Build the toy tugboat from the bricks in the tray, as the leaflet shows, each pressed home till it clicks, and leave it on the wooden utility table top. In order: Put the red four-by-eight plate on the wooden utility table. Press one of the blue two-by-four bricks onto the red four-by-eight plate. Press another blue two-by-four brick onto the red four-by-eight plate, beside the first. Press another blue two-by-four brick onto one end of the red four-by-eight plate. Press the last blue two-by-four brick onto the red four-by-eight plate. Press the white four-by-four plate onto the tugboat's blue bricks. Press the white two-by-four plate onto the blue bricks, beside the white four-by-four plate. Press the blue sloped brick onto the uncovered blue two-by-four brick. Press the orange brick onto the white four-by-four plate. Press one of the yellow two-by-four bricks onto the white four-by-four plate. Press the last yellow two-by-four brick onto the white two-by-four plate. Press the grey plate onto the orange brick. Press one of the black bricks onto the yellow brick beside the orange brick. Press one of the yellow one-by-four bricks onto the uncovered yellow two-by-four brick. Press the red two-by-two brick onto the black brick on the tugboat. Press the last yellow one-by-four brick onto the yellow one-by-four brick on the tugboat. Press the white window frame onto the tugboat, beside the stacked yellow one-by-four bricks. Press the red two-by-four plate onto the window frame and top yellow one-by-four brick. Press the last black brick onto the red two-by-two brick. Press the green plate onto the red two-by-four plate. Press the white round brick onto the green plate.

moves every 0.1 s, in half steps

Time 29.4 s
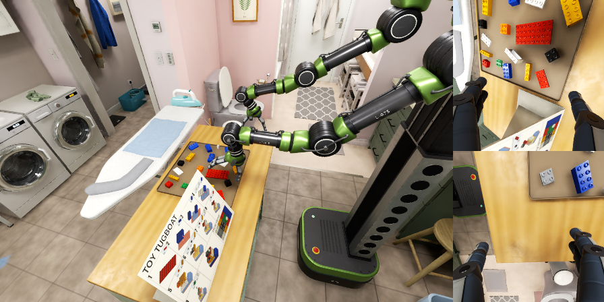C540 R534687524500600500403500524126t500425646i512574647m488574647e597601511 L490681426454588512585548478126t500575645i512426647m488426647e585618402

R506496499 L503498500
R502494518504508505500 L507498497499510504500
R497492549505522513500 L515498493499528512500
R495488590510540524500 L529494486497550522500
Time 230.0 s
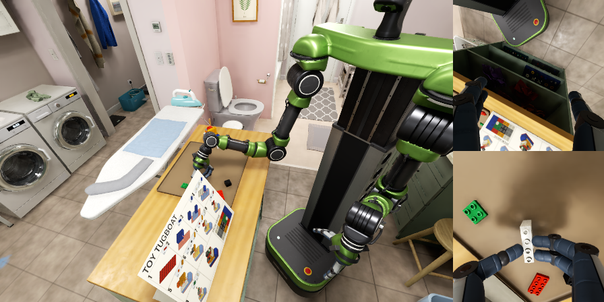C540 R458711445496600497576505564011t500485630i512512631m488514631e556680463 L578695335476592531494531405126t500575645i512426647m488426647e651681381

Rt500506500i500494500m500495500
Rt500506500i500494500m500495500
Rt500506500i500494500m500495500
R503496500t500501499i500499499m500495500
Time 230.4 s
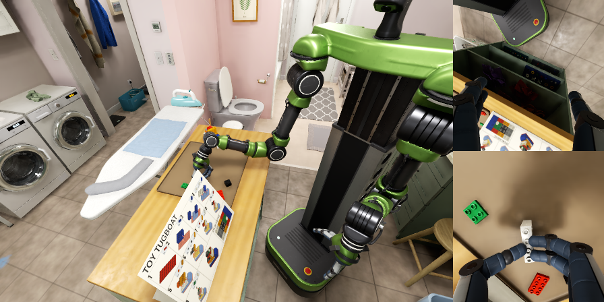C540 R458711445496600497576505564003t500489631i512509632m488509631e556680463 L578695335476592531494531405126t500575645i512426647m488426647e651681381

R504486501t500503498i500498498m500499499
R502474501t500506495i500495496m500497497
R502462501t500510493i500493496m500495496
R502462501t500510493i500492496m500494496
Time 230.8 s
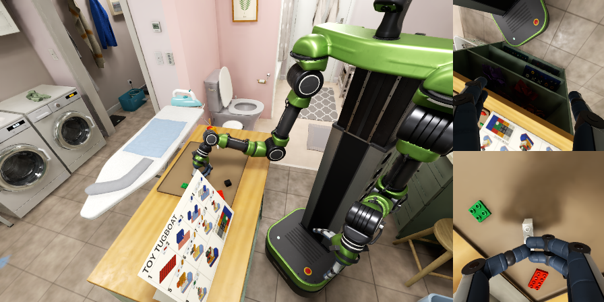C540 R458707445496600497576505564000t500495626i512504629m488506629e556680463 L578695335476592531494531405126t500575645i512426647m488426647e651681381

R502472501t500507496
Rm500496498
Rt500505498i500495498m500496499
R503498500
Rt500504498i500496498m500497499
Rt500500501i500498500m500499501
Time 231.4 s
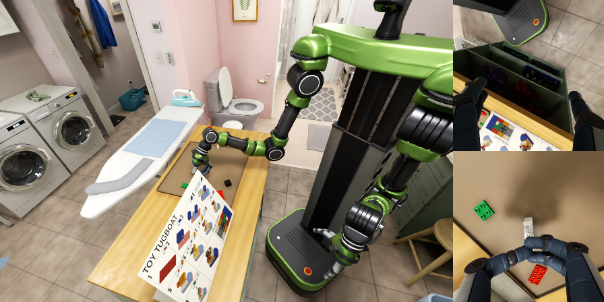C540 R458705445496600497576505564000t500496627i512503630m488505629e555679463 L578695335476592531494531405126t500575645i512426647m488426647e651681381

Rt500498502i500500501m500501501 L503498500
L503494500
Re503490500 L503488500e498490499
R502500501e506482499 L502482501e500482500
Rt500501500m500499500e507474500 L502476501e502472501
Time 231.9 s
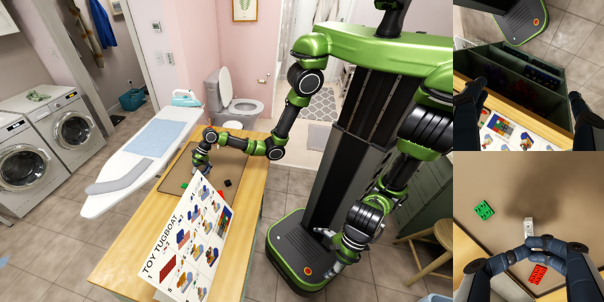C540 R458704445496600497576505564000t500495628i512504630m488505630e555678463 L578693335476592531494531405126t500575645i512426647m488426647e651680381

Re510470500 L502470501e502468501
Re510466500 L503464500e500464500
Re510460500 L503458500e500458500
Ri500499499e512456501 L503454500e500454500
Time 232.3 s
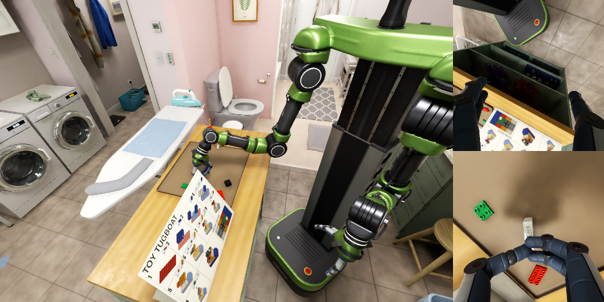C540 R458705445496600497576505564000t500495628i512504630m488505630e557673463 L578688335476592531494531405126t500575645i512426647m488426647e651674381

Re512452501 L502450501e500450500
Re512450501 L502446501e498448499
Re510448500 L502444501e498446499
Re510446500 L502442501e497446498
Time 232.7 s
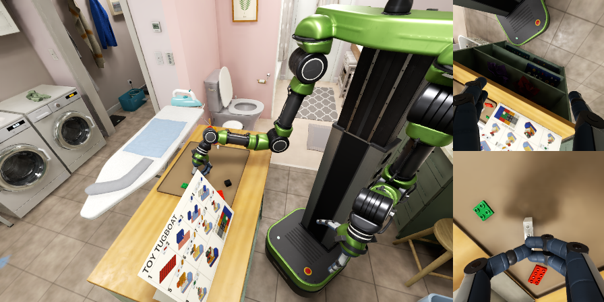C540 R458705445496600497576505564000t500495628i512504630m488505630e558665463 L578679335476592531494531405126t500575645i512426647m488426647e651666381

Re507446500 L503440500e497446498
Re507446500 L503440500e497446498
Re506446499 L503440500e497446498
Re503446500 L502442501e498446499
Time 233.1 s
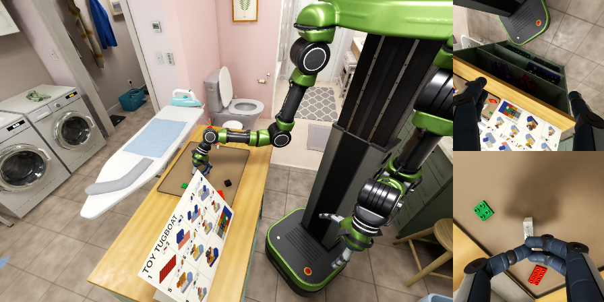C540 R458705445496600497576505564000t500495628i512504630m488505630e560657463 L578669335476592531494531405126t500575645i512426647m488426647e651657381

Re503446500 L502446501e500446500
Re500446500 L502450501e502446501
Re500446500 L503454500e503444502
Re498450499 L503458500e503450502
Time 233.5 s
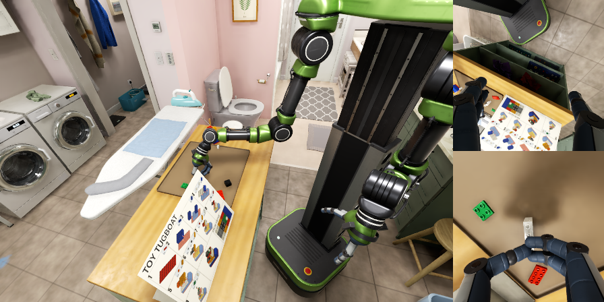C540 R458705445497600497576505564000t500495628i512504630m488505630e560648463 L577661335476592531494531405126t500575645i512426647m488426647e651648381

Re498458499 L503462500e502458501
R503496500e498466499 L502468501e500468500
Re498474499 L502474501e500476500
L502480501e500482500
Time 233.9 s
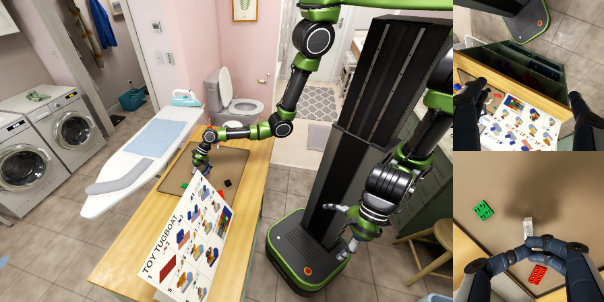C540 R458705445496600497576505564000t500495628i512504630m488505630e560642463 L577656335476592531494531405126t500575645i512426647m488426647e651642381

hold
hold
hold
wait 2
R502488511500480500500
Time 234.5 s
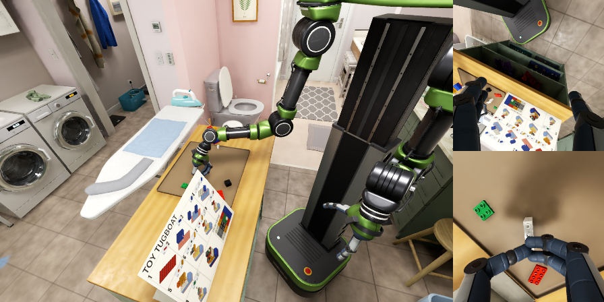C540 R458705445496600497576505565000t500495628i512504630m488505630e559640463 L577655335476592531494531405126t500575645i512426647m488426647e651641381

R504480525500458500500
R505474545502430501500
R507474559500412500500
R509478570500400500500
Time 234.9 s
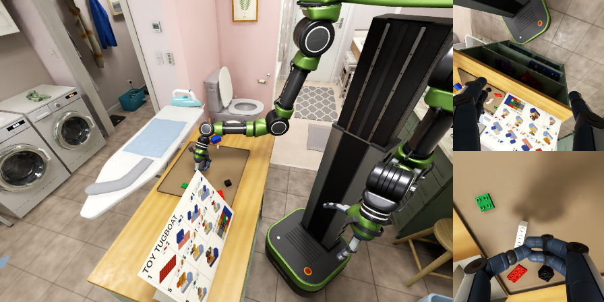C540 R459701452498600496547504588000t500495628i512504630m488505630e556639465 L577655335476592531494531405126t500575645i512426647m488426647e651641381

R508480575499396502500
R510480576503396507500
R510480576506398516500
R513476571511402530500
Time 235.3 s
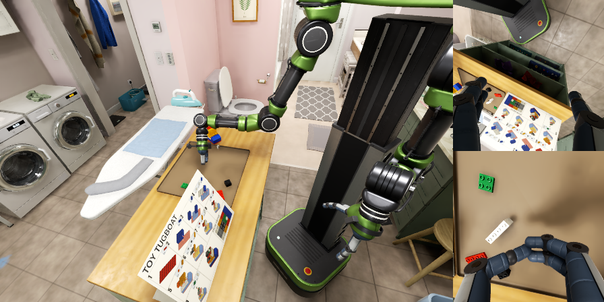C540 R460698464494600496491503600000t500495628i512504630m488505630e547637469 L577655335476592531494531405126t500575645i512426647m488426647e651641381

R514474566516408543500
R515472562523414551500
R516472560531416554500
R515474562540416548500
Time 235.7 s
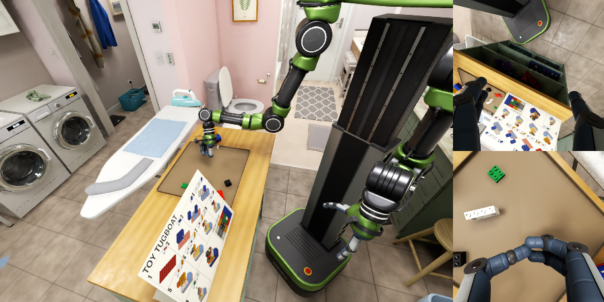C540 R461694475468595500447482583000t500495628i512504630m488505630e553638470 L578655335476592531494531405126t500575645i512426647m488426647e651641381

R514476564547416538500
R511478567553414526500
R510480569558414515500
R511482571560414501500
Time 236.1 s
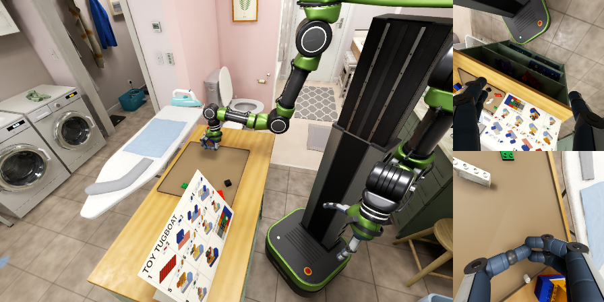C540 R463691486452588507421454541000t500495628i512504630m488505630e559640469 L577655335476592531494531405126t500575645i512426647m488426647e651641381

R511484571562416492500
R509484573560416484500
R508486572558416480500
R508490572553414471500
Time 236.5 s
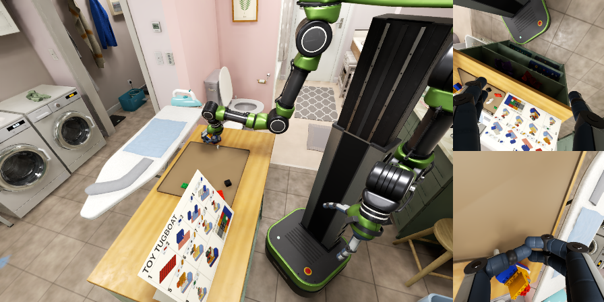C540 R464689498454588513411456485000t500495628i512504630m488505630e558640469 L577655335476592531494531405126t500575645i512426647m488426647e651641381

R507494569545414461500
R506496568535416451500
R504498567523418443500
R502502566511418437500
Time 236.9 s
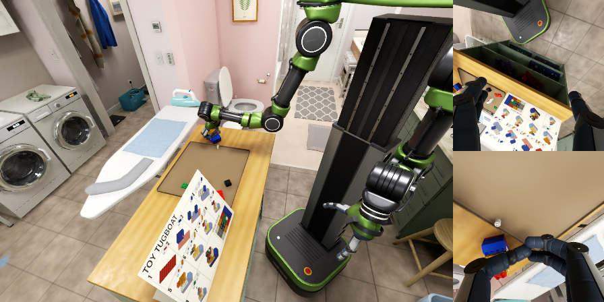C540 R465689509472595513423486438000t500495628i512504630m488505630e552638470 L577655335476592531494531405126t500575645i512426647m488426647e651641381

R504504564502416435500
R504500567498412444500
R507496569496406458500
R511492574497402473500
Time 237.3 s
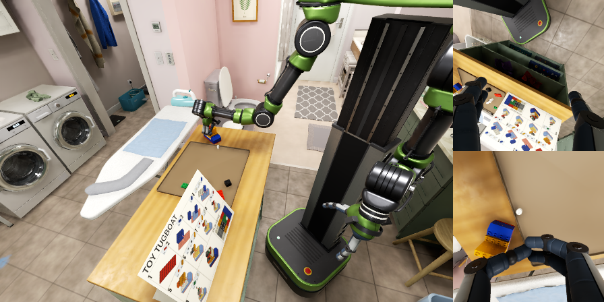C540 R465689519498600504460503408000t500495628i512504630m488505630e542634475 L577655335476592531494531405126t500575645i512426647m488426647e651641381

R514488574499398487500
R515486575501396496500
R513484575500394500500
R513486575502398501500
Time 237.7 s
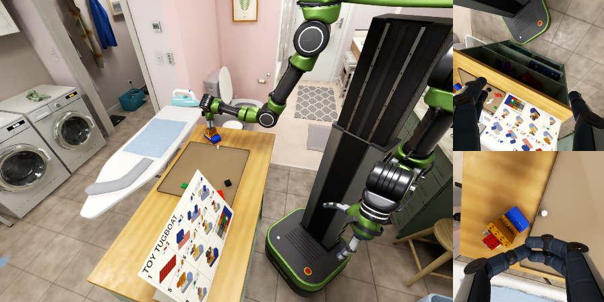C540 R467687532500600502517502402000t500495628i512504630m488505630e548636477 L578655335476592531494531405126t500575645i512426647m488426647e651641381

R511490571502404501500
R509496560503418502500
R506502546503436502500
R506522529502460501500
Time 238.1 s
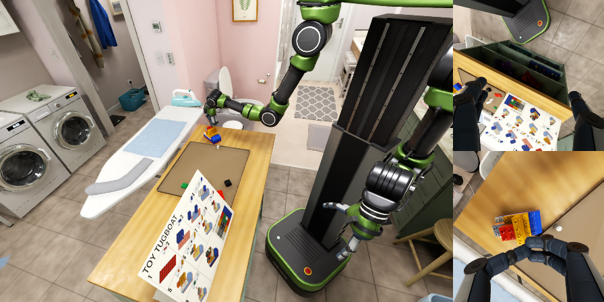C540 R468687541498600503558503419000t500495628i512504630m488505630e552637480 L577655335476592531494531405126t500575645i512426647m488426647e651641381

R505542513
R504552505
R502548501
R502534501
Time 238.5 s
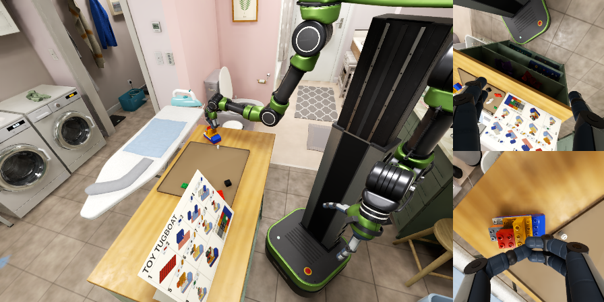C540 R468695542499600503562503422000t500495628i512504630m488505630e553637480 L577655335476592531494531405126t500575645i512426647m488426647e651641381

R502522501
hold
hold
hold
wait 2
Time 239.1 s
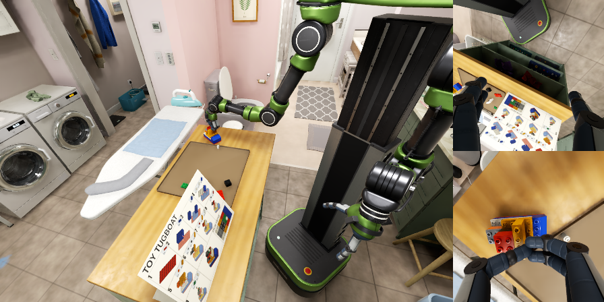C540 R468697543498600503562503422000t500495628i512504630m488505630e553637481 L577655335476592531494531405126t500575645i512426647m488426647e651641381

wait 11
R501498498
R501500498499498502500
R501502498
R501504498
R503506500497500498500
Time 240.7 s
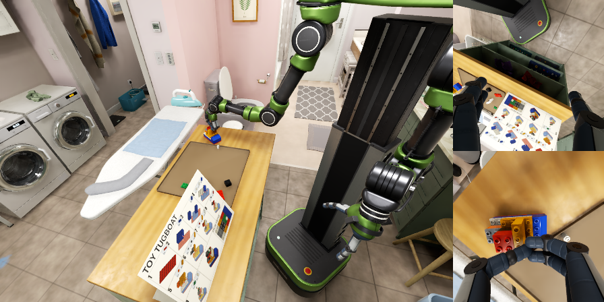C540 R468698542498600502563503422000t500495628i512504630m488505630e553637481 L577655335476592531494531405126t500575645i512426647m488426647e651641381

R502506501495500497500
R502510501493500495500
R503514500493500495500
R504516498
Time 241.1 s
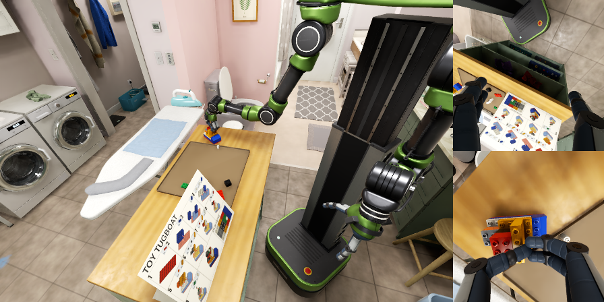C540 R468700542501600499563499422000t500496628i512504630m488505630e551636482 L577655335476592531494531405126t500575645i512426647m488426647e651641381

R506514499497500498500
R506510499
R503508500t500503499i500496498m500497498
Rt500506496i500493496m500494496
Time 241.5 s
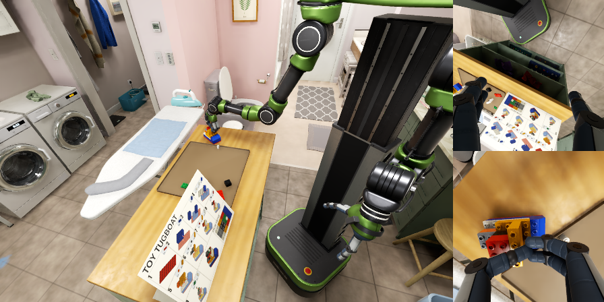C540 R468701542501600498563498422000t500497627i512504630m488505630e550636482 L578655335476592531494531405126t500575645i512426647m488426647e651641381

R502506501t500507496i500492496m500493496
Rt500503498i500495497m500496498
Rt500499501i500498499m500499500
Rt500497503i500501501m500501501
Rt500497502
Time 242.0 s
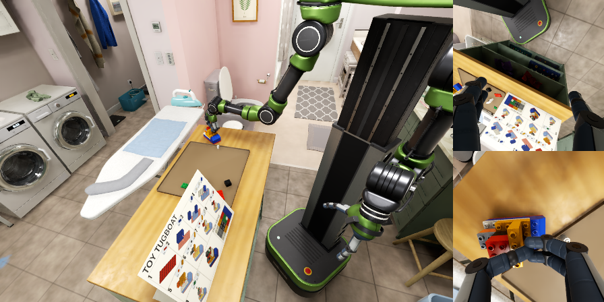C540 R468701542501600498563498422000t500498626i512504630m488505630e550636482 L578655335476592531494531405126t500575645i512426647m488426647e651641381

hold
Rt500501499i500497498m500497498
Rt500505497i500494496m500494497
R503500500t500506496i500493496m500493496
R503496500t500503499i500496498m500496498
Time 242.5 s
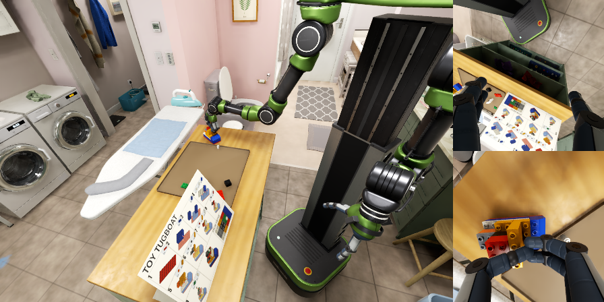C540 R468701542501600498563498422000t500498625i512503629m488503629e550636483 L577655335476592531494531405126t500575645i512426647m488426647e651641381

R501494498497500498500t500498502i500499500m500501500
R500494500493500495500t500496503i500501501m500502501
R500496503492500494500t500497502
R499498504490500493500t500498501i500501500
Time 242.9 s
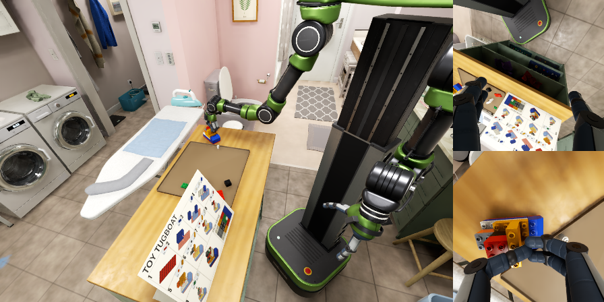C540 R468701542504600495563494422000t500496627i512504631m488505630e549635484 L577655335476592531494531405126t500575645i512426647m488426647e651641381

R499498504490500493500
R499498504490500493500
hold
Rm500499500
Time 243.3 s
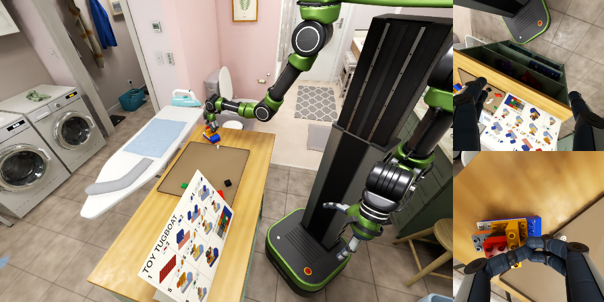C540 R467701543507599490562488423000t500496627i512504631m488505630e546633486 L577655335476592531494531405126t500575645i512426647m488426647e651641381

R503500500
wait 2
R504506501498500499500t500499501
R507512500498500496500i500499499
R507516500
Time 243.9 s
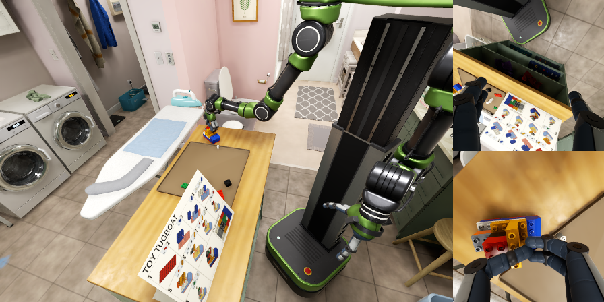C540 R467701543507599490562488423000t500497626i512504630m488505630e545633487 L577655335476592531494531405126t500575645i512426647m488426647e651641381

R507518500t500502500i500497498m500497498
R508518499t500505498i500494497m500494496
Rt500505498i500493497m500493496
Rt500504498i500494497
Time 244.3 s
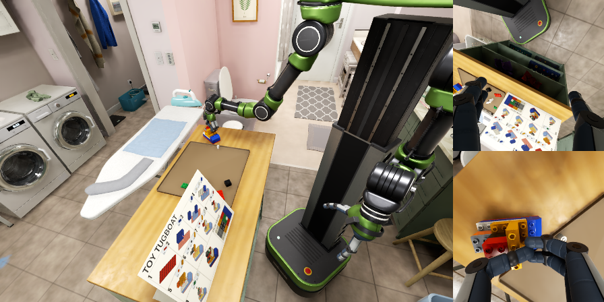C540 R467701543508599490563488423000t500499624i512503629m488503629e545633487 L578655335476592531494531405126t500575645i512426647m488426647e651641381

Rm500495497
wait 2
R508514499503500490500t500503498i500496497
R507516497506498485500m500496498
R508516499497500498500i500496498
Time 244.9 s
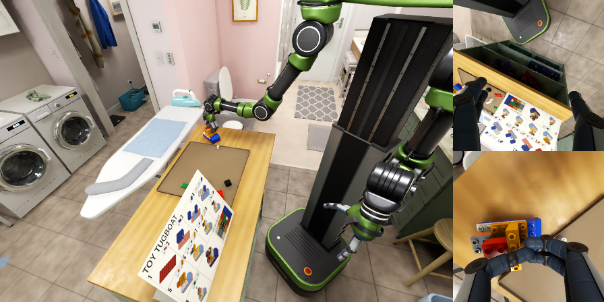C540 R468702543512599493562487423000t500499624i512503629m488503629e544632487 L578655335476592531494531405126t500575645i512426647m488426647e651641381

R507516500484504516500t500502499
R507516500485504514500m500497498
R507514500494502501500
R507514500501500491500i500497499
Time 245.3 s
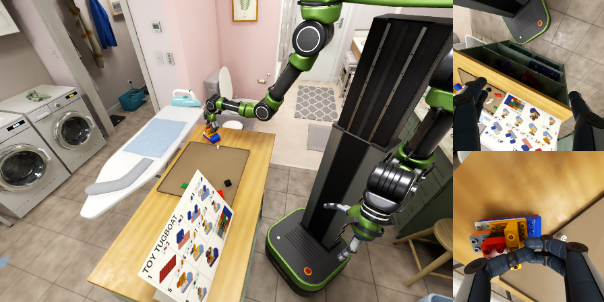C540 R467702543506599489562487423000t500498623i512503628m488503628e545633487 L578655335476592532494531405126t500575645i512426647m488426647e651641381

Rt500502499m500497499
Rt500501500i500498500m500499500
R507514500500500497500t500497502i500501501m500502501
Rt500494504i500503503m500504503
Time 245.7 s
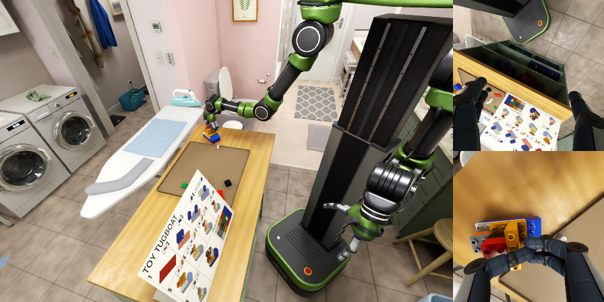C540 R468702543508599490562487423000t500498623i512503628m488504628e545633487 L578655335476592532494531405126t500575645i512426647m488426647e651641381

hold
Rt500498502i500500501m500500501
R506514499502500501500t500501499i500497498m500495497
R506514499508500506500t500503499i500495497m500494496
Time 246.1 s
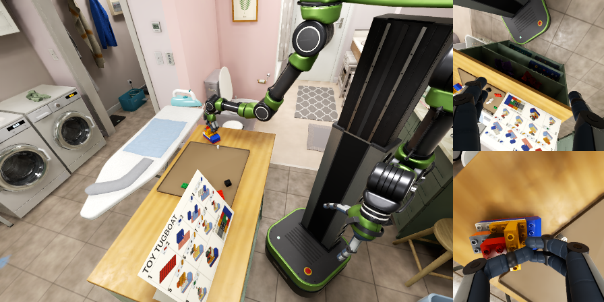C540 R468702543507599492562489423000t500498622i512504629m488505630e545633487 L578655335476592531494531405126t500575645i512426647m488426647e651641381

R507514497511500505500
R507512497511498495500
R506512499502498484500
R504510501487500476500t500502500
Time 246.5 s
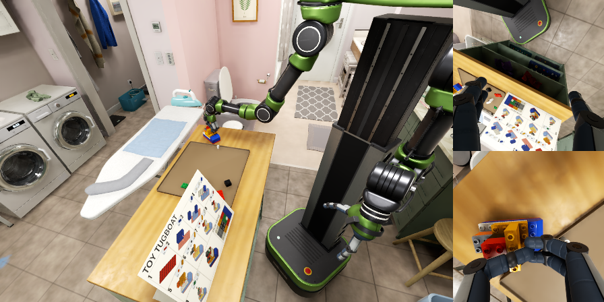C540 R468702543509600497563492423000t500498622i512503629m488504629e546634485 L578655335476592531494531405126t500575645i512426647m488426647e651641381

R504510501478502479500
R504510501474502489500t500500502i500497499m500497499
R504512501477502501500t500497504i500500501m500500501
R504514501482502512500t500494506i500502502m500502502
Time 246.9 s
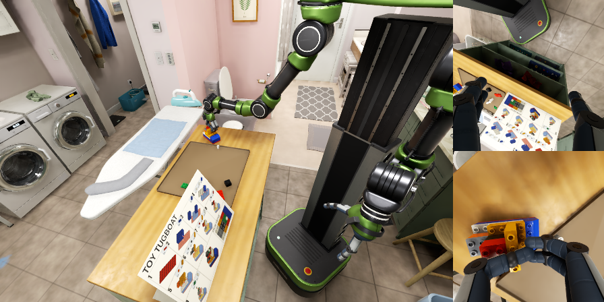C540 R468701543513598485562480424000t500499622i512504629m488504630e541631489 L578655335475592532494531405126t500575645i512426647m488426647e651641381

R506516499493504517500t500494505m500501501
R507516500507502522500t500497503i500499500m500498499
R507516500512502514500t500501501i500496498m500495497
R507514500510500497500t500502500i500495497m500494497
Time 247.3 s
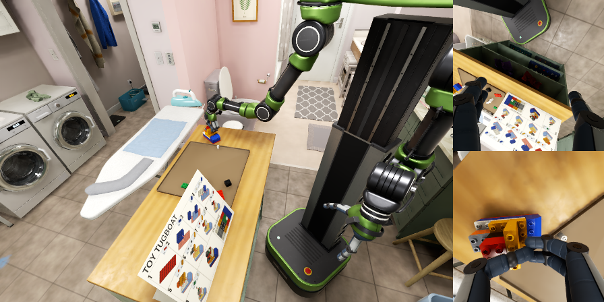C540 R468702543503599489563490423000t500498623i512504630m488504629e547634487 L578655335476592531494531405126t500575645i512426647m488426647e651641381

R506512499502500487500m500495497
hold
R506512499499500492500t500501501i500497498m500497498
Rt500497504i500500501m500499500
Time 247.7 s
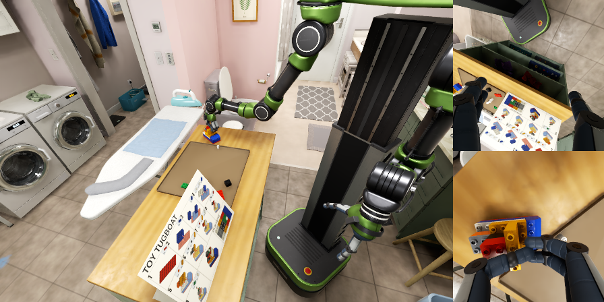C540 R468702543508599490562488423000t500499623i512503629m488504629e545633487 L578655335476592531494531405126t500575645i512426647m488426647e651641381

Rt500495505i500502502m500501501
Rm500501501
R506512499
R503506500498500499500t500493505i500503501m500503501
R503498500500500500500t500489505i500507501m500506501
R503490500t500486505i500510501m500508501
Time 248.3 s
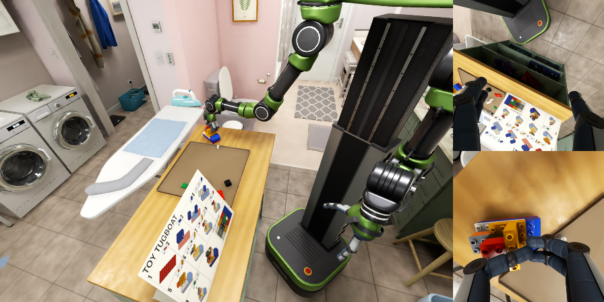C540 R468702543508599491562488423000t500496624i512506631m488506631e545633487 L578655335476592531494531405126t500575645i512426647m488426647e651641381

R500482500t500487505
R500472500t500491504m500504500
R501464498500502500500t500495503i500501500
R503468485500518500500t500500501
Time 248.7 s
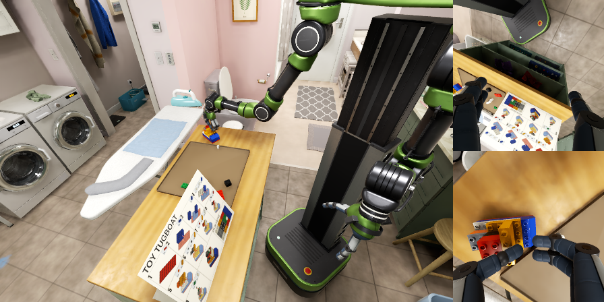C540 R468698543508599491562488423013t500483630i512514631m488512631e546633486 L577655335476592531494531405126t500575645i512426647m488426647e651641381

R502478470502540501500t500502500
R500490451502566501500t500503499
R497498439502584501500i500499499
R495502430503596502500
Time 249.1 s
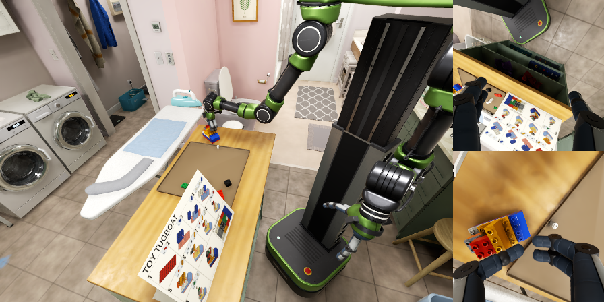C540 R467696537505599489537488408011t500485630i512514631m488513631e546634483 L577655335476592531494531405126t500575645i512426647m488426647e651641381

R493504427504600501500t500501500
R495504425504602501500
R495506425503602500500
R496504426504604501500
